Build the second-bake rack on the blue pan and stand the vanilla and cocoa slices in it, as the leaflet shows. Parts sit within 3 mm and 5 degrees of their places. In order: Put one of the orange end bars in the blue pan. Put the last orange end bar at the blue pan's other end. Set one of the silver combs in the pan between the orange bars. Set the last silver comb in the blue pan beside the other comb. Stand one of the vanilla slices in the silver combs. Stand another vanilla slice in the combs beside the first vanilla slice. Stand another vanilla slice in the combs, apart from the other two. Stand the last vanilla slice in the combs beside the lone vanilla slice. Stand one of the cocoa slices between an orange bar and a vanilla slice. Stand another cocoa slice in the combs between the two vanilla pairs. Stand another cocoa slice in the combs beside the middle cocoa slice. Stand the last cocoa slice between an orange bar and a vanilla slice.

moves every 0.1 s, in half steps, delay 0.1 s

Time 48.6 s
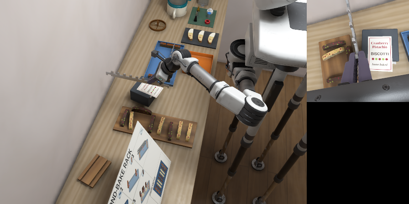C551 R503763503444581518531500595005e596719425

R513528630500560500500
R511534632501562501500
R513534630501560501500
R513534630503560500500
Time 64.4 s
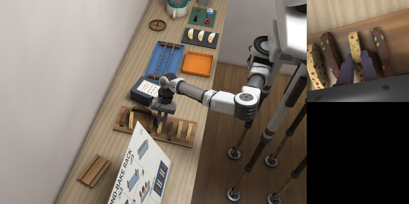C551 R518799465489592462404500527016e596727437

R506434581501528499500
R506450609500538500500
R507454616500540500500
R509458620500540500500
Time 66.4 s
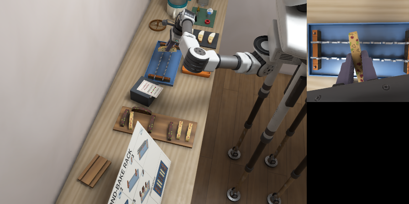C551 R526784585461592502505500600016e552718492

R510538596501532501500
R506526558503520500500
hold
hold
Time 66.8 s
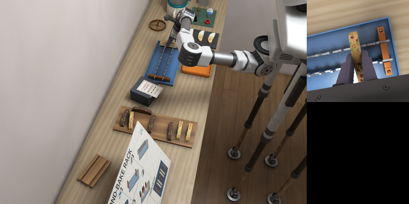C551 R528790601462592510524499597016e547724506

R499500499
hold
R500508500
R503522497
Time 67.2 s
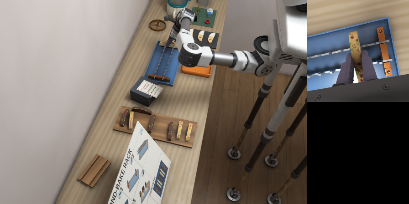C551 R528790601461592511524499597016e547724506

R504532496
R504536499
R501532501
R500532500
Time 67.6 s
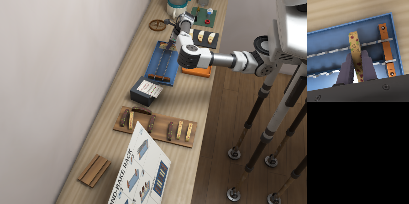C551 R528797601461592510524499597016e547727506

R500524500500500500506
hold
hold
hold
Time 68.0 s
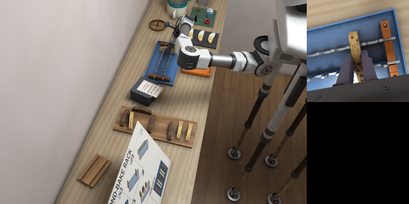C551 R528801601461592510524499597020e546729506

hold
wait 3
R500464497
R499432487500496500503
R502432445499482501500
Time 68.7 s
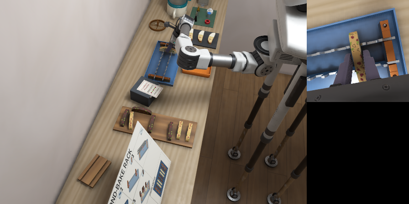C551 R528799601462592510524499597022e546728506

R505460400497466500507
R507480370499458499500
R507484361499456499505
R509486357499454499500
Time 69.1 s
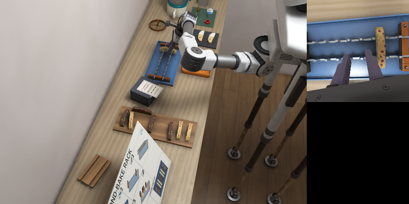C551 R529788584460592502505500600029e551721493

R509488360499454499500
R510490359499454499500
R510492359499454499500
R510494359500454500500e572496407
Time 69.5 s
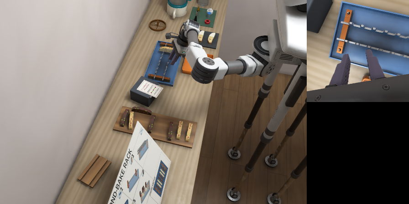C551 R531786556462592490474500597031e561717473

R510498362500454500500e577500407
R510498362499454499500e582500415
R511498360499454499500
R513500362499454499500
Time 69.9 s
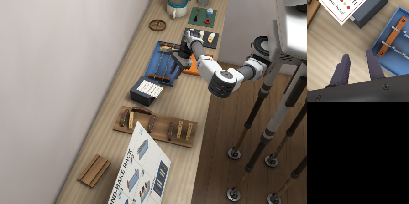C551 R534785528468592479445500584031e577716454

R511504363500454500500
R511506363500456500500
R511508363500456500500
R513510364499454499500
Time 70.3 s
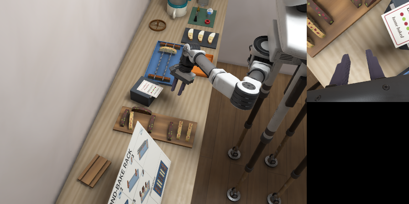C551 R536785500476592470422500562031e596717440

R511514366499454499500
R511516369500456500500
R511522377500460500500
R508538414500472500500
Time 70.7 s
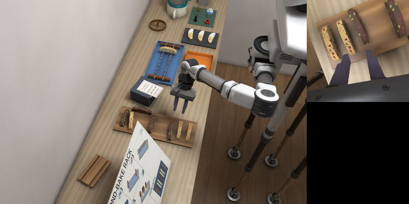C551 R539788472487593465406500535031e613718434

R505554453500484500500
R500544486
hold
hold
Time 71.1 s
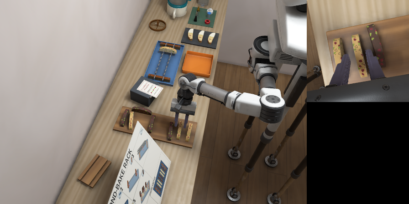C551 R540797460492593464402500521031e618723431

hold
R500500500
R500508500
R501524501499500501500
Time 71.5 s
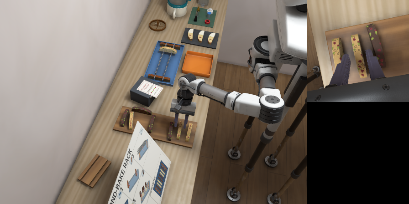C551 R540797460492593463402500521031e618723431

R501534501
R501536501
R500528500
hold
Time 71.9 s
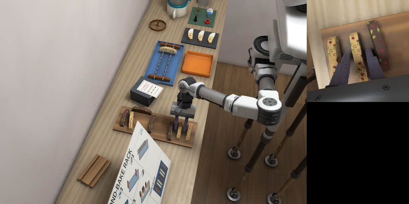C551 R541803460492592463402500521031e617726431

hold
hold
R500500500500498500482
hold
hold
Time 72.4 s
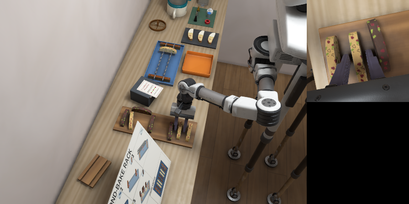C551 R541804460492592463402500520031e616727431

hold
hold
hold
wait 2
R500458500
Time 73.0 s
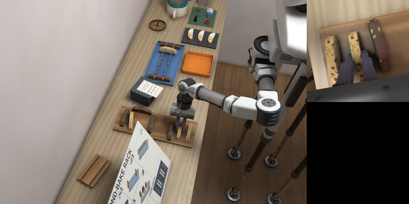C551 R541804460492592463402500520016e616727431

R500420508500504500500
R495412541499516499500
R491436579499530499500
R486450606500538500500
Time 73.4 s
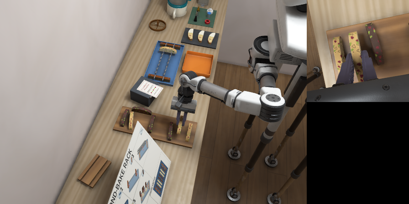C551 R540792463491592463403500524016e617720432

R486456614501542499500
R487458619501542499500e436486526
R489464620500544500500
R487470621500544500500
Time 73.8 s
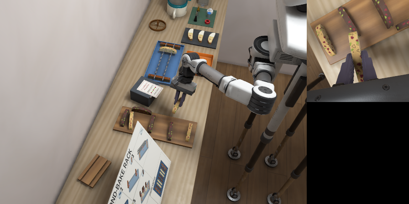C551 R537783485481593467414500550016e606716437

R487478621500544500500
R486486623501542499500
R487492624501542499500
R487496627501542499500
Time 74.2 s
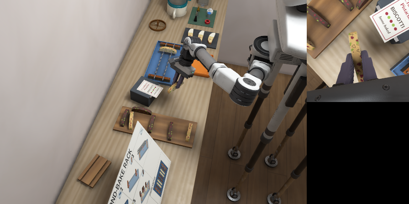C551 R535778510472592474433501574016e591713445

R487500627500544500500
R487504627500544500500
R487506627501544501500
R490510627503542500500
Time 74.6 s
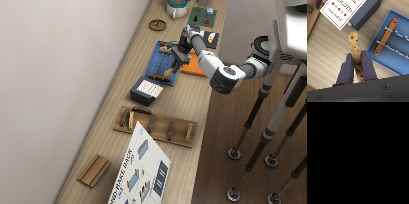C551 R532778536466593483458501591016e574712459

R489514626503542500500
R490522624501544499500
R490528624500544500500
R490530624501544501500
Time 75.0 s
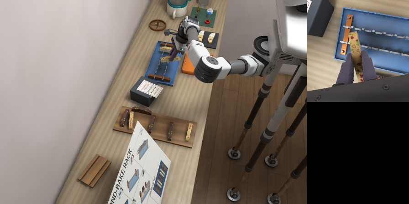C551 R529780562463593495487501599016e560715476

R490532622501542501500
R493538610503538500500
R493542593503534500500
R495528555503520500500
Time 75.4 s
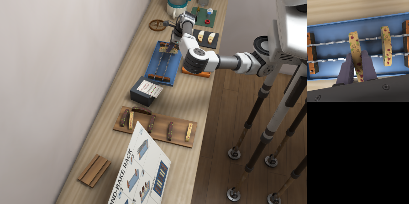C551 R528787586463593506516500599016e551720493

R497512520500508500500
R499500501
hold
hold
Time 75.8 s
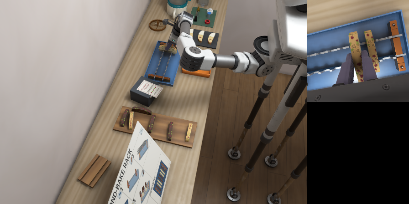C551 R527791593464593509525500597016e549723499

R499514499
R497526500501498501500
R497534500
R500530500
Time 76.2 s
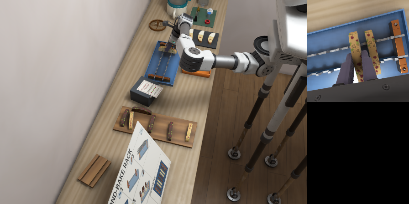C551 R527794593463593509525500597016e548725499

R501530499
R500528500499500499506
R500518500
R500506500
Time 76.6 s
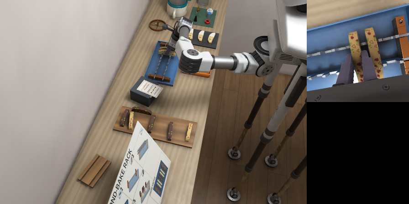C551 R526800593464593509524500597016e548728499

hold
hold
hold
R500464497
R502432487500496500503
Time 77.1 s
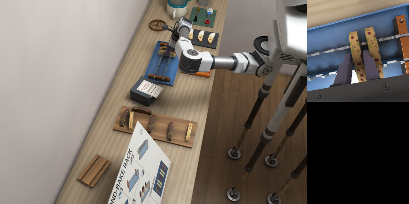C551 R527800593464593509524500597022e547728499

R508432448501484501500
R514462405500468500507
R517480374500458500500
R521484367500456500503e544484401
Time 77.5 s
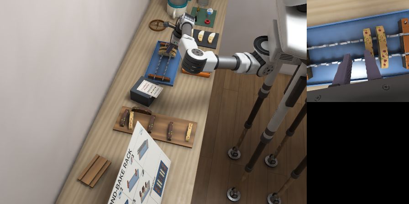C551 R528789584463593505514500599029e551721491

R521486364499456499500
R521488364499456499500
R521492364499454499500
R523494363500454500500
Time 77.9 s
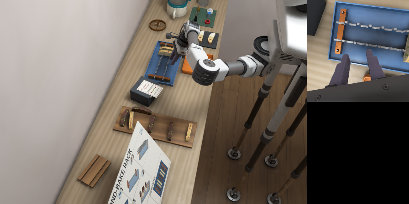C551 R532786557463593494483499599032e562718471

R524496364500454500500
R524498364499456499500
R524500364499456499500
R523500366499456499500
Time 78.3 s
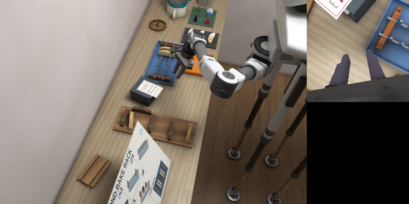C551 R537785530467593483454499589032e578716453

R523500366501456499500
R524502367501456499500
R524506367499454499500
R524510367499454499500
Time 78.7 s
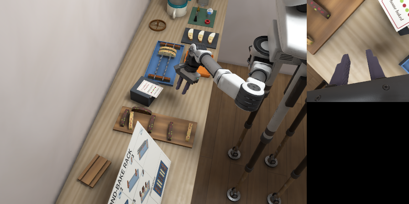C551 R542785502474593475429499570032e601716439

R524514367499456499500
R525516369500456500500
R524518373500458500500
R521522381500460500500
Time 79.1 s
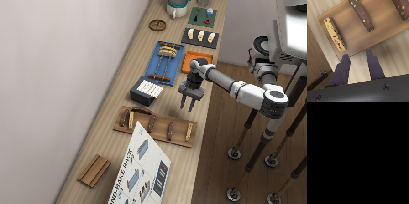C551 R548788475484593468411500545032e621718432

R515540418499472499500
R509554458497484500500
R502542487
hold
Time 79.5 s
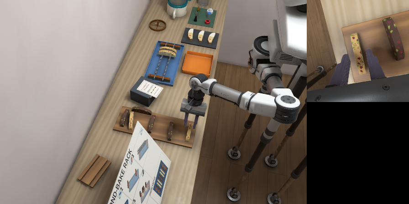C551 R551795458491593465403500525032e631722430

R500502500
hold
hold
R501512501
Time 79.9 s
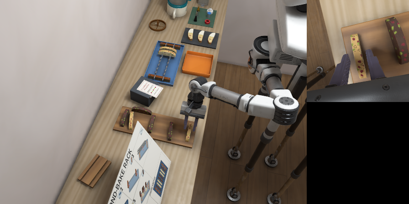C551 R551798457491593465403500525032e631723430

R503526500
R503534500
R500530500
R499518501
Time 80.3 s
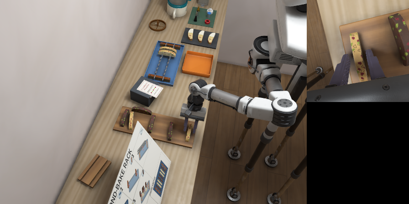C551 R552803457491593465403500525032e630725429

hold
hold
R500500500500502500481
hold
hold
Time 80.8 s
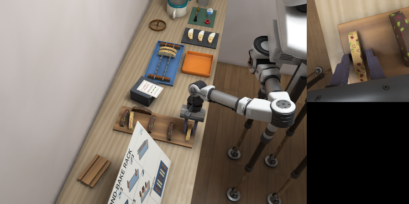C551 R552804457491593465403500525032e629726429

hold
hold
hold
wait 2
R500456503
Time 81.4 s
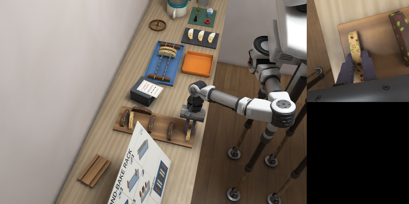C551 R552804457491593465403500526016e630726429

R498416510500504500500
R487408547500520500500e491460511
R475428586501536499500
R465444613501546499500
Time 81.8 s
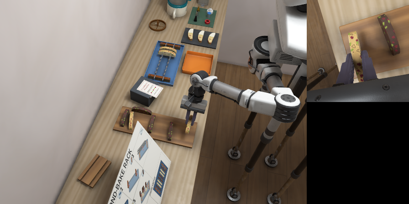C551 R550790463487593466406500534016e630720431

R466450620500550500500
R466456623500552500500
R466464626500552500500
R465476627500550500500
